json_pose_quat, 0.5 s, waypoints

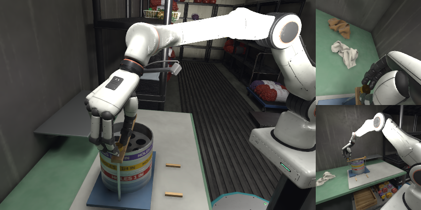R 807 99 248, 0 1 -100, 74 67 1, 19, tips 21 45 177, 33 85 178, 8 84 178, -14 61 79, -31 59 72. Base. Camera 817 531 571, -23 -87 -43, -97 23 6
{"arm": {"position": [0.807, 0.099, 0.248], "rotation": [0.001, -0.408, -0.913, -0.005], "gripper": 0.019, "thumb": [0.021, 0.045, 0.177], "index": [0.033, 0.085, 0.178], "middle": [0.008, 0.084, 0.178], "ring": [-0.014, 0.061, 0.079], "little": [-0.031, 0.059, 0.072]}, "base": [0.000, 0.000, 0.000]}

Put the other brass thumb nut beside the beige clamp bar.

{"arm": {"position": [0.807, 0.098, 0.246], "gripper": 0.004, "thumb": [0.022, 0.063, 0.172], "index": [0.032, 0.076, 0.175], "middle": [0.009, 0.076, 0.174], "little": [-0.030, 0.059, 0.073]}}
